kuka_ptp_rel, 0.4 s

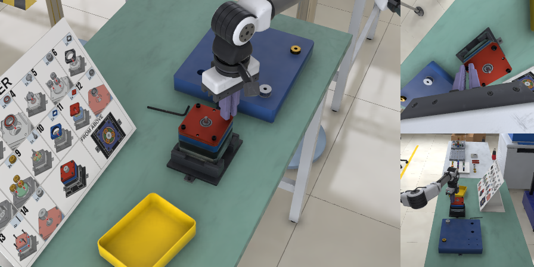R joints 28 104 -86 105 104 -90 93, 679 209 120, 0 0 -100, 28 96 0, 8. Torso joints 614. Camera 203 979 1024, 39 -55 -73, -81 -59 1

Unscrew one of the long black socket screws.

PTP_REL {A1 0.01, A2 -3.16, A3 2.30, A4 0.37, A5 -2.58, A6 -2.52, A7 -43.58}
GRIP(0.0)
